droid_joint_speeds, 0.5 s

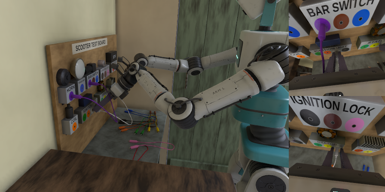R joints 66 -1 -51 47 28 -64 29, 745 -29 935, 62 11 -78, 17 -99 0, 26. L joints 53 16 -46 78 12 -79 47, 704 172 942, 69 14 -71, 17 -99 -3, 11. Torso joints 391. Base. Camera 212 958 1320, 31 -89 -33, -94 -33 3

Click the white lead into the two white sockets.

[-0.01, 0.02, 0.00, 0.06, -0.01, -0.03, 0.02, 0.79, -0.05, 0.04, 0.00, 0.16, -0.02, -0.08, 0.04, 1.00, 0.000, 0.001, 0.000, -0.001]
